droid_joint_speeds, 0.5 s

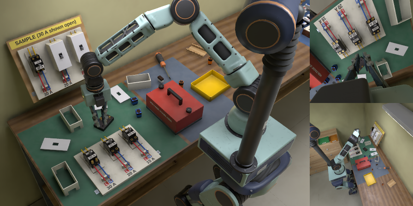R joints -12 49 50 90 -42 61 -92, 418 383 929, 0 0 -100, 24 97 0, 15. Torso joints 365. Base. Camera -398 763 1920, 55 -44 -71, -62 -79 1

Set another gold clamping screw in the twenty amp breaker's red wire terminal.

[0.14, 0.16, -0.17, -0.06, -0.05, -0.15, 0.01, 0.89, 0.000, 0.000, 0.000, 0.000]
